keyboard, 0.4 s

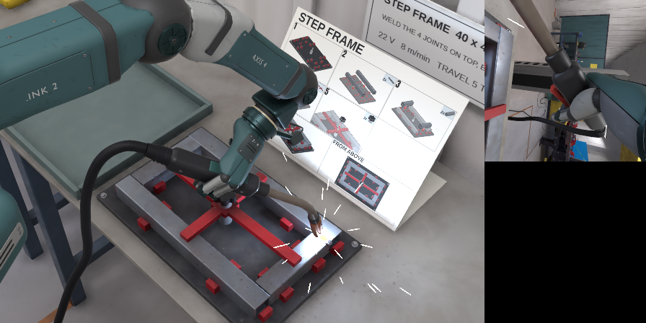R -67 819 696, -75 66 2, -13 -13 -98, 0, tips 18 26 128, 20 36 101, 5 40 100. Base. Camera 1886, 1 73 68, 100 -1 0

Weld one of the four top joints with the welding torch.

> a2 w1
